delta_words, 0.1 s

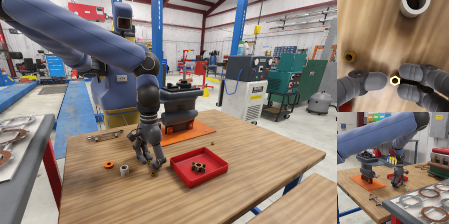R -64 382 489, 0 100 1, -68 -1 73, 13, tips 0 -19 158, 15 17 160, -15 17 160. Camera 384, 1 33 94, 100 -2 0

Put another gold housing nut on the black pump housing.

R down 1 tipaway 0 close 10t500505500i500495500m500495500
